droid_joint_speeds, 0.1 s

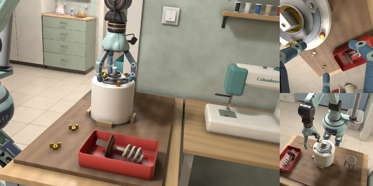R joints 2 19 81 0 69 56, 518 -22 230, 0 0 -100, 52 -85 0, 101, tips 0 -55 147, 52 30 147, -52 30 147. Torso joints 198. Base. Camera 760 -838 494, -16 92 -36, 97 21 10

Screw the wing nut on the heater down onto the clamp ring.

[0.07, -0.20, 0.19, 0.02, 0.01, -0.84, 0.29, 0.000, -0.014, 0.001, 0.000, 0.000, 0.000, 0.012, -0.005, 0.000, 0.000, 0.000, 0.000, 0.00]
